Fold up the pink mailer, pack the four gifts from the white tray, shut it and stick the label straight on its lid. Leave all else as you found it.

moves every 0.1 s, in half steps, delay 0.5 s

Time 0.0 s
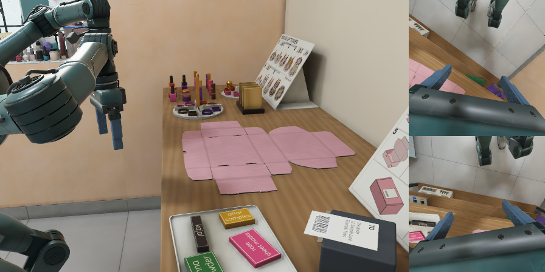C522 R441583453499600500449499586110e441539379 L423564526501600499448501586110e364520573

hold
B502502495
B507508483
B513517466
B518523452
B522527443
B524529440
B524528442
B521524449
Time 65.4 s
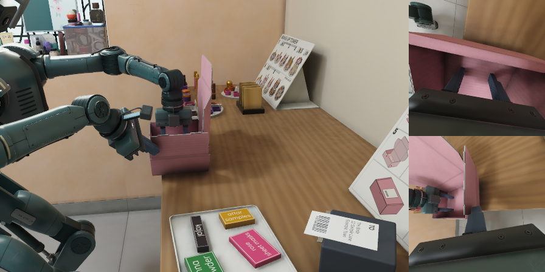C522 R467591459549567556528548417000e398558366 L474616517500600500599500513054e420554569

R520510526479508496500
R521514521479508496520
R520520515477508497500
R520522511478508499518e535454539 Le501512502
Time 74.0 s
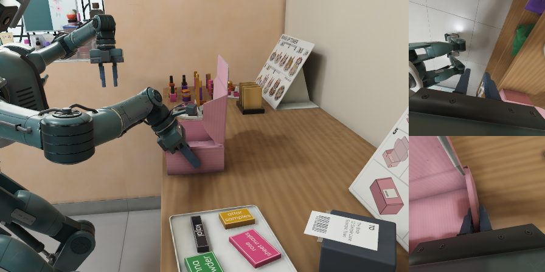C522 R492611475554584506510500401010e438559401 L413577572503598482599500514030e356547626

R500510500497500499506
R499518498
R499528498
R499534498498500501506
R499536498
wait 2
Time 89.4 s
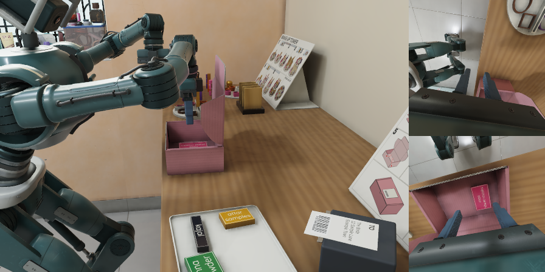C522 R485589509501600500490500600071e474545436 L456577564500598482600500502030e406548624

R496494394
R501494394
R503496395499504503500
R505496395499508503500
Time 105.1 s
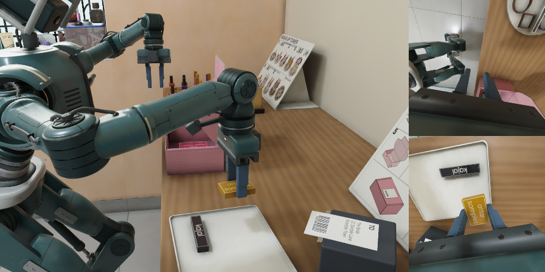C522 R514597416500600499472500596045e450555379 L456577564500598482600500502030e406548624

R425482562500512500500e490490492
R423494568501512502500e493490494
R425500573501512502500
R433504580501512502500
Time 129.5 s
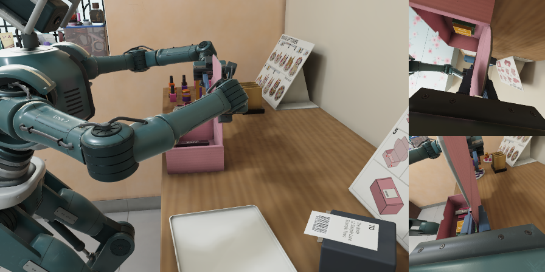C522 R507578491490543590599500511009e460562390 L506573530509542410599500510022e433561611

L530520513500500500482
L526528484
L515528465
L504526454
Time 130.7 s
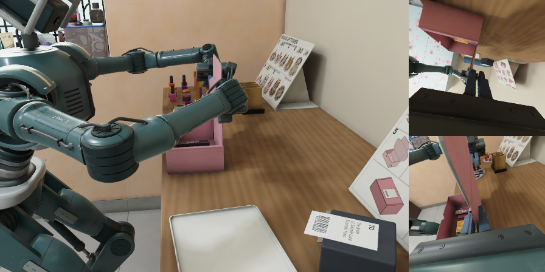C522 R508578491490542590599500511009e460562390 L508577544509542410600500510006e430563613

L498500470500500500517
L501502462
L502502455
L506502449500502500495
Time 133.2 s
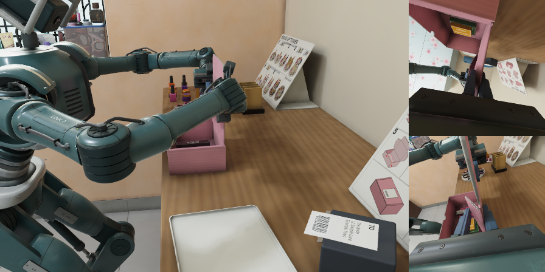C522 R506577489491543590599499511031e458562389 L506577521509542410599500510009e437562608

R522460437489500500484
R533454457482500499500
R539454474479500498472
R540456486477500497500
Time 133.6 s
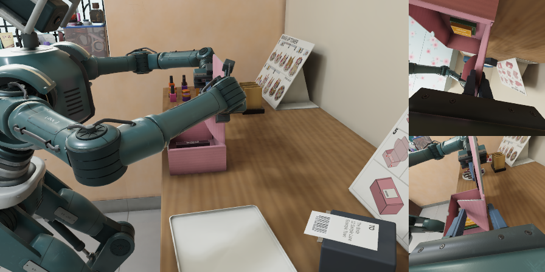C522 R506574482491543590599500510049e455561385 L506577521509542410599500511009e437562608

R537456494474500496483e531444545
R529458520468500497500e533434560
R518460551461500496488
R506468576458502495500
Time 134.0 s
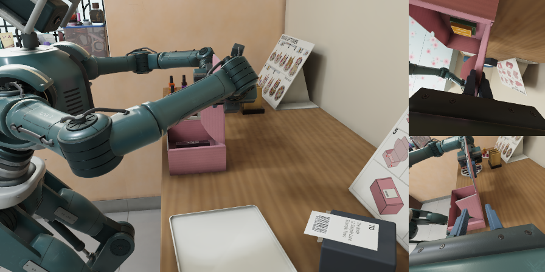C522 R512565470491551586599500510034e454556383 L506577521509542410599500510009e437562608

R495476588458502495500
R486482585459500496500
R479484580463500495500
R466494561472502495500
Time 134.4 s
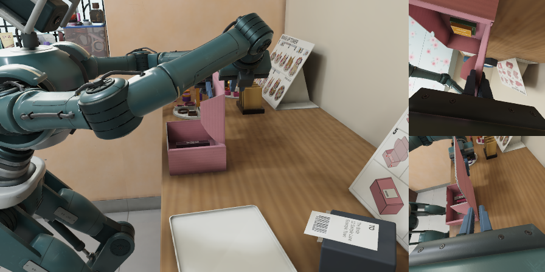C522 R519556472492568572599500511008e461544394 L506577521509542410599500510009e437562608

R457504541479502496513
R458508528479500498500
R462508523478500499523 L500500500500500500500
R469514518478500499500
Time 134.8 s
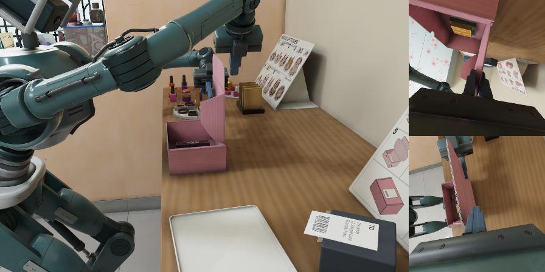C522 R517551490494588548599500511000e467530415 L506577521509542410599500510009e437562608

R474520516479498498520
R481528515479498498500
R483536516478500499513
R488548516476500500500
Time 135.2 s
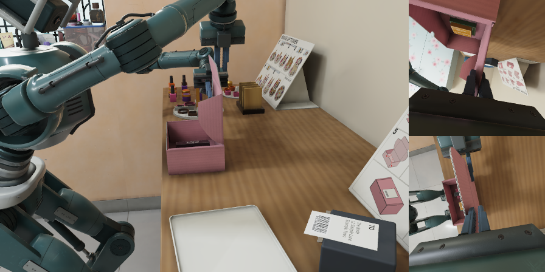C522 R509551498497595531600500510012e467523425 L506578521508542410600499508009e437562608

R491554515478500499500e501502537
R497540512487500499500
R497518508
hold
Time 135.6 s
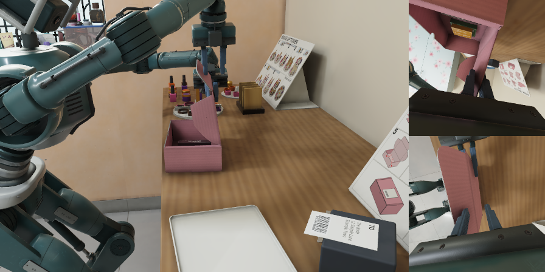C522 R505555501500599514599499510040e466520432 L505578521507544410600499507011e437562608

hold
hold
L503492501496496502510
L502490505496496502515
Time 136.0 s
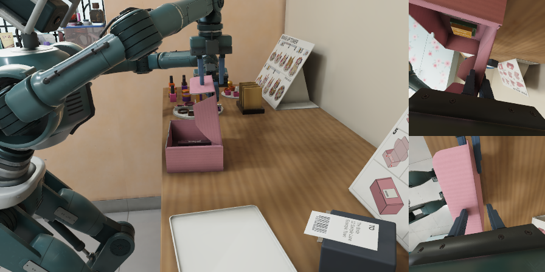C522 R503562503500600499599500511043e466520439 L506578522508544410600499509011e437562608

L502488510
L501494513498498501520
L501496517
L501494522499500503513
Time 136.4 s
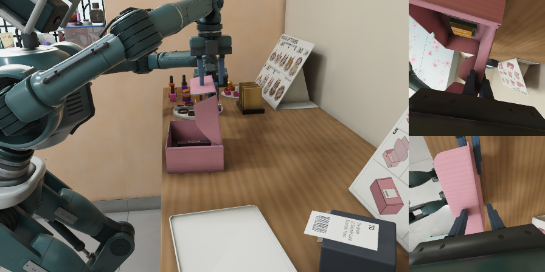C522 R503562503500600499599500511043e466520439 L506578521508543410600499509010e437562608

L498488538
R501508502502502499500 L495482557500500500507
R490514502500506500500 L493480567e472490521
R482520504500508500500 L494484569504502494507e476484520
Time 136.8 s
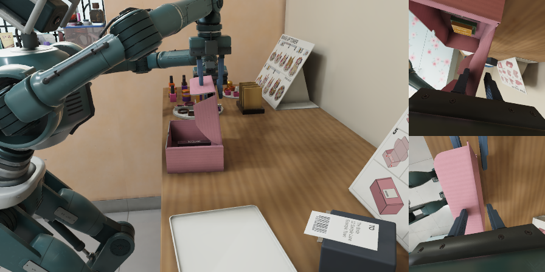C522 R503562503500600500599500511044e466520439 L506576523509542410600499510039e436562609

R477524504502508499500 L510502570522520470500
R477524502 L525522570541540444506
R476522500 L533532564549552434500
R476522500501502502500 L534540557550560436508e536476468
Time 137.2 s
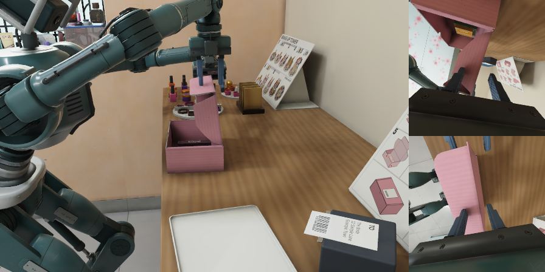C522 R503562503500600500599500510044e466520439 L505573531509542410600500510055e433561612

R476524500 L534548537548568441500
R476526500500500500500 L533558514546572446509
R478526501 L531570486542576453500
R480526500501500497500 L531576462538580459506e550502440
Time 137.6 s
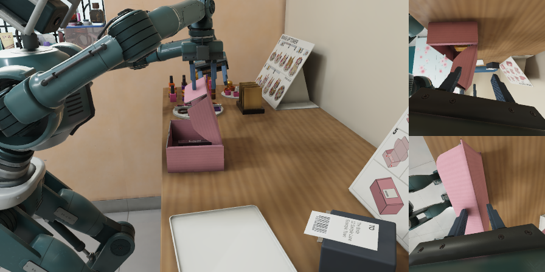C522 R497566503501600500600499505044e466520436 L508575549506558419595472487068e432558612

R481528497501500497500 L526574440530570469500e545504440
R481528497502500495500 L517562426523556479500e543504439
R481528497501500487500 L509544417517532488500
R482526499501500482500 L502524407509512496500
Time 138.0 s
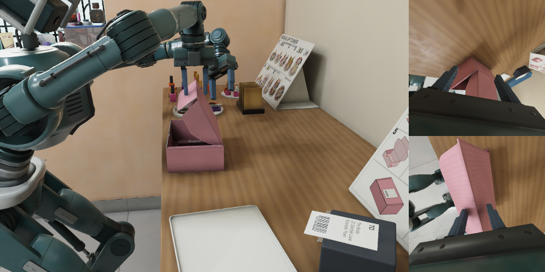C522 R492569503500600500600500504044e466520433 L513584555501579439563452439084e441555604

R480524500501500478500 L498518402504502498500
R482524499501500478500 L499518404504500500500
R491516500501500487500 L490514415
L479512428502500505500e513496466
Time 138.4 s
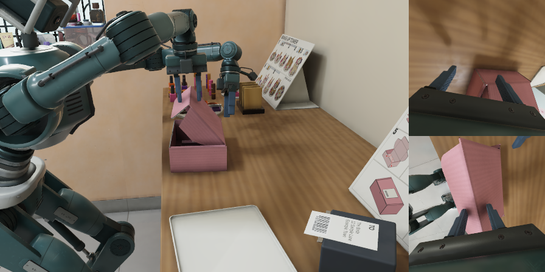C522 R486574503504600500600496504044e466520430 L519600541494592462507463408090e451556591

L465508456501500508500
R500504500501500497500 L458502479500500511500
R494518501502500484500 L468502492
R488532499500500471500
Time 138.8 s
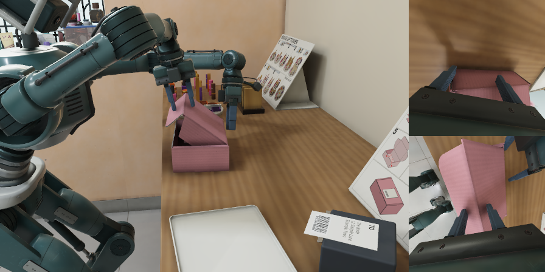C522 R482579503519598500598481504044e464518428 L519604523494594466504466406090e457557579

R488538499500500467500 L494500501
R490538498500500467500
R491538500500500467500e493482527
R491534500500500471512e493484534
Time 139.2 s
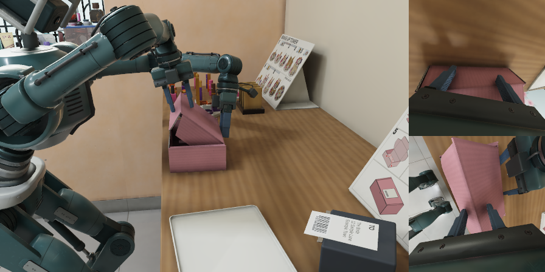C522 R481580503522598501597478504044e464518428 L512605512489594467507468406090e459557576

R485526500500500489500e498496521
R479520498500502509522e504508505
R475520498499502522500 L498500501499502503500
R476518500501500530505
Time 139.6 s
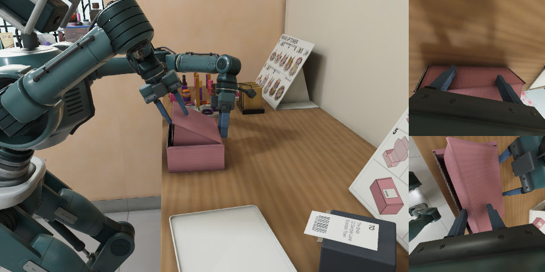C522 R478588502544590502590456504044e463515430 L511605512489594467507468406090e458557576

R480522500500500533500
R485526500498500534500
R488530499497500528500
R493532499500500520500
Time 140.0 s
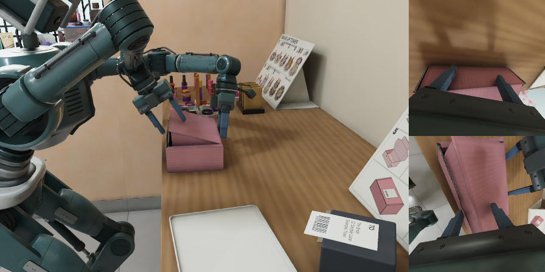C522 R474593502549587502587451504063e462514434 L511606512488594467507468406090e458557576

R496522500500500511500
hold
hold
R499468492 L511472530501500497495
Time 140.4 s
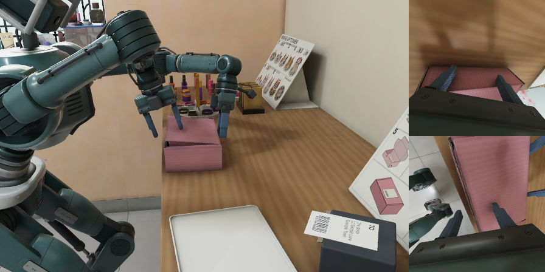C522 R470598502524597501597476504068e466520431 L511605512487593467506467406090e458558576

R496432477502498504493 L517444562499500494484
R497434449505498506500 L506434581498498490500
R498462422506500508487e474494402 L486444585500498489482e462474576
R498476409506500508500 L471448583501494488500e455476580
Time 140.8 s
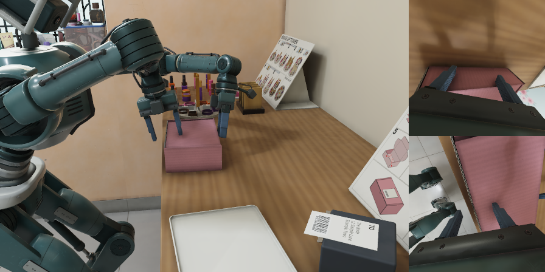C522 R469601502519598501598481504068e467524430 L511605512487594467506467406090e458557576

R496478408505500506494 L459450575505490491483e447478577
R495480406506500508500 L436456553508480499500e448474565
R497480405506500508494 L416462527513472505484
R497480405506500508500 L404470506517466508500
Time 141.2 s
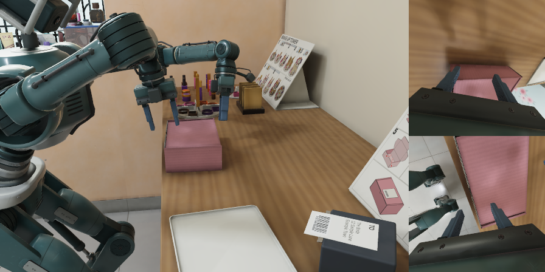C522 R469590494515599503599485504057e465521421 L512594526493594466505466406070e455554584

R496480408506498508494 L399476495517462510486
R498480407506498508500 L395480490518460512500
R497480405506500508494 L403482489517462510500e479468512
R495480406506500508500 L439490492510476507500
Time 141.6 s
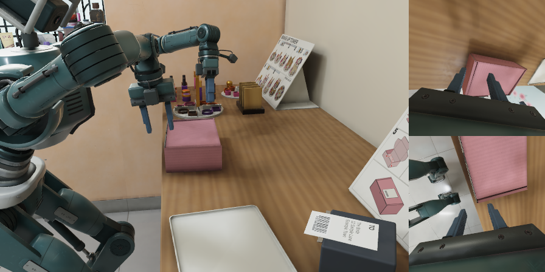C522 R468585473509599509599490504044e456523397 L501584540501595470515470406044e444548600

R496482412505500506500
R500488445502500504500
hold
R502500499498500501500 L500500500
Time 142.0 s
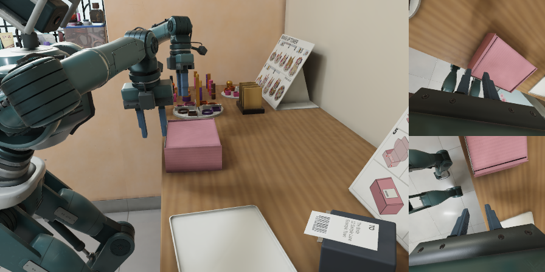C522 R467581455504599514600495504036e442533377 L481579539502598482539482410026e436543607

hold
hold
hold
hold
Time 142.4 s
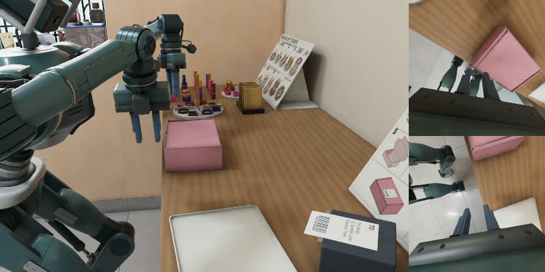C522 R467577438500598518600499504030e428541367 L474577538501599486549487414026e434540608

L501500497
hold
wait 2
B497498500
B488491498
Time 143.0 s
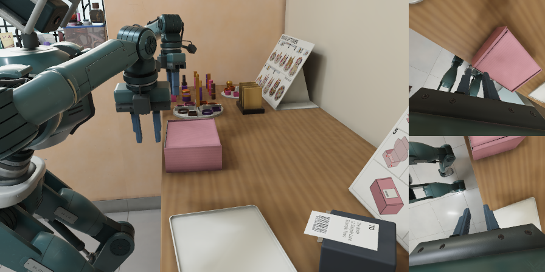C522 R467577438500598517600500504030e429541367 L474577538501599486549487414026e435540608

B479484497
L497496497 B475482496
B480486497
hold
hold
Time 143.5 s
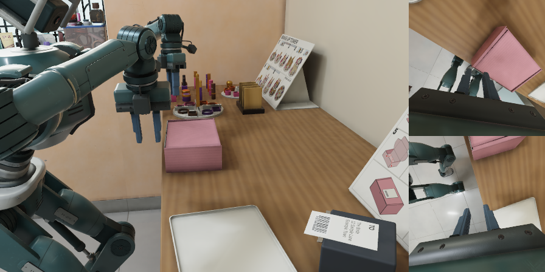C522 R467577438500598517600500504030e428541366 L474578537501599486549487414026e434540607

hold
hold
hold
hold
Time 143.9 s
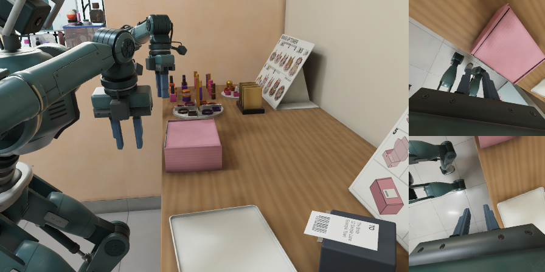C522 R457577429500598518600499503030e418541358 L465577528501599486548487413026e427540599

R507500497498502496503
R540498482487512482500
R574498465477524464500
R589498458473530455500
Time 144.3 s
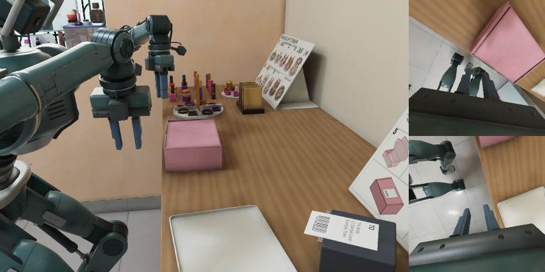C522 R457577429500598517600499503030e419541358 L465577529501599486548487413026e427540599

R592496456474530452503
R592496456477528449500
R592496456479528448500e509496505
R591498455482526449500
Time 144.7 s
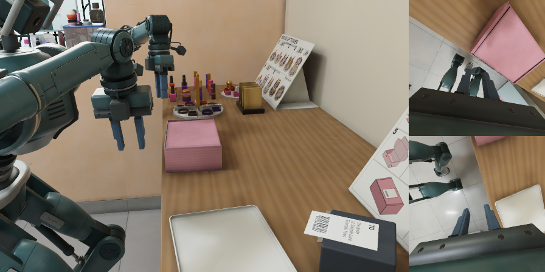C522 R461577428507599513600494499033e419541359 L465577529501599486548487413026e427540599

R592498456485522452503
R592504456487518457500
R592508456490514463500
R592510456493510470500
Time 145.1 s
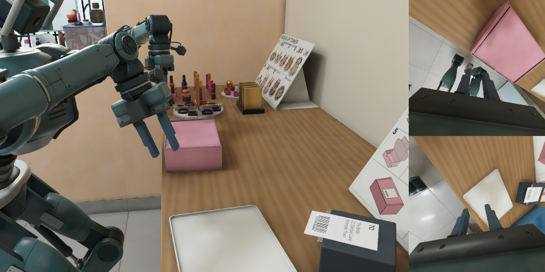C522 R481577418541591490589458483036e421540360 L465577529501599486548487413026e427540599

R590514457495506480500
R590518455497504488500e524502515
R590522455e524500515
R590522457e531504521
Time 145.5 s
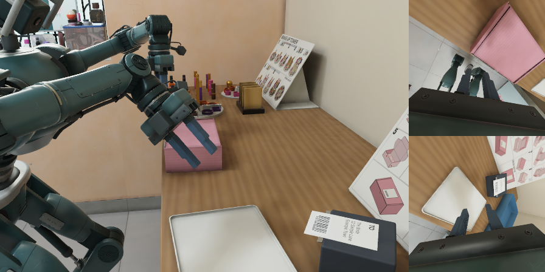C522 R501577409566570472566429476039e425541361 L465577529501599486548487413026e427540599

R583524461e532504523
R550516475
R516504491
hold
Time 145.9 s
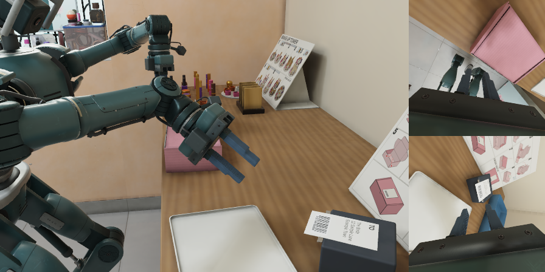C522 R521580400574558465552419475039e430543364 L465577529501599486548487413026e427540599

hold
R515540495499498498495
R530574489
R533568485
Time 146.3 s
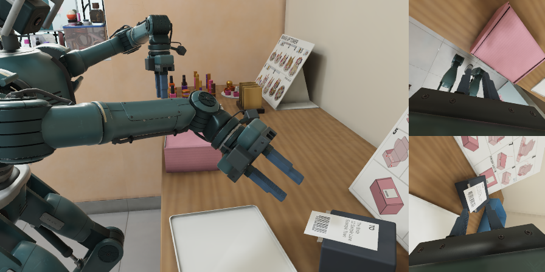C522 R537585392574558465552418475039e436544368 L465577529501599486548487413026e427540599

R531534486500500500492
R526512489
R518502492500500500487
R511492495
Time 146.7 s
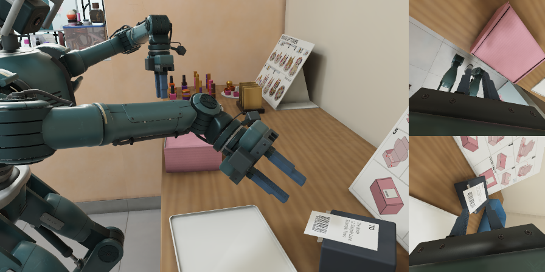C522 R538585392575557465551418475039e437545369 L465577529501599486548487413026e427540599

R509486496500500500483
R504492498
hold
hold
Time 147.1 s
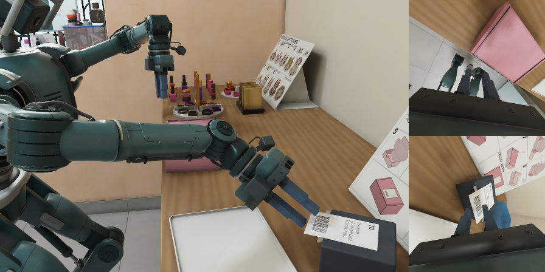C522 R546597388575557465551418476026e441549372 L465577529501599486548487413026e427540599

R496500502
R487490506
R478478510
R476464511
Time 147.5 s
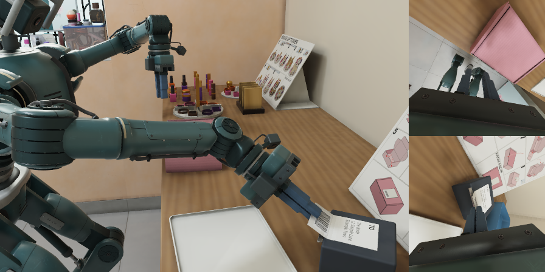C522 R548595388575557465551418476001e442548373 L465577529501599486548487413026e427540599

R478458510
R476448511e483474490
R469444514
R447450524
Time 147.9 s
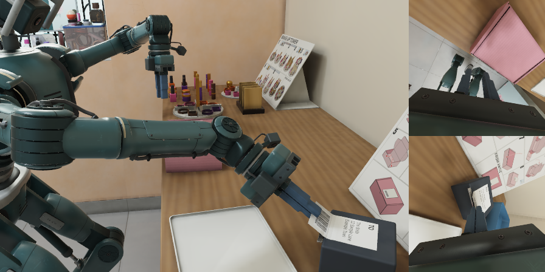C522 R547595388575557465551418476000e441548372 L465577529501599486548487413026e427540599

R424460536
R415464540
R411470542
R411472540
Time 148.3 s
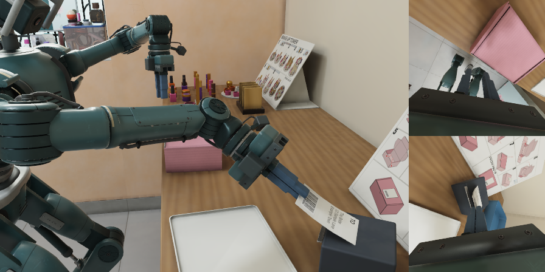C522 R541585390575557466552418476000e437544370 L465577529501599486548487413026e427540599

R416474538
R447486524
R484496507
hold
